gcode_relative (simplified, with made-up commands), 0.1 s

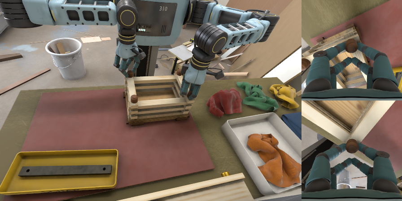R 295 -129 158, 1 -1 -100, 60 -80 1, 18, tips 19 -16 131, 19 18 131, -19 5 127, -19 -5 126. L 440 94 157, 0 1 -100, 93 -38 0, 19, tips 19 16 131, 19 -19 131, -19 -6 128, -19 6 128. Base. Camera 790 -162 551, -62 20 -76, 17 98 12

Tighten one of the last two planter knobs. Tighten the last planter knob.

T1 G91 G1 X-0.4 Y4.3 Z0.0 A0.1 B-0.4 C-10.7 S2.8
T2 G91 G1 X-3.1 Y3.1 Z-0.9 A0.2 B0.4 C-11.2 S4.4
T2 M100 (index) 0.0 1.8 -0.9
T2 M100 (middle) 0.0 1.2 -1.1
T2 M100 (ring) 0.0 -2.5 -1.1
